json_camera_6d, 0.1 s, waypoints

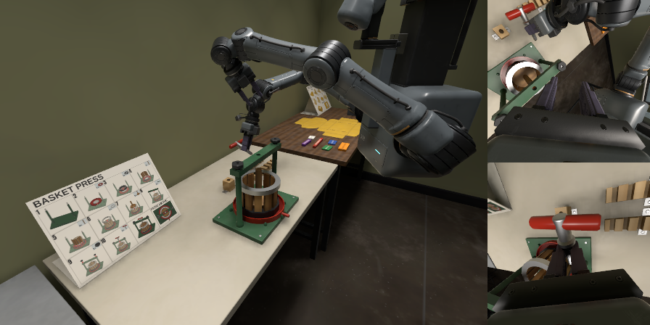R 9 -68 1179, -22 95 22, 49 -9 87, 14. L 37 -249 933, 51 56 65, 80 -58 -13, 44. Base. Camera 664, -2 -90 -44
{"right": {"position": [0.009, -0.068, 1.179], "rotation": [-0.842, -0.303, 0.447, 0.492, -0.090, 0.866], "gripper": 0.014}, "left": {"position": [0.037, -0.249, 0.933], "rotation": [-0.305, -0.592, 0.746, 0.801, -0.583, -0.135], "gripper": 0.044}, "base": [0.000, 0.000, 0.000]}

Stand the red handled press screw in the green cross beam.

{"right": {"position": [0.023, -0.094, 1.144], "rotation": [-0.920, -0.315, 0.234, 0.280, -0.109, 0.954], "gripper": 0.000}, "left": {"position": [0.036, -0.248, 0.933], "rotation": [-0.307, -0.594, 0.744, 0.801, -0.583, -0.135], "gripper": 0.044}, "base": [0.000, 0.000, 0.000]}
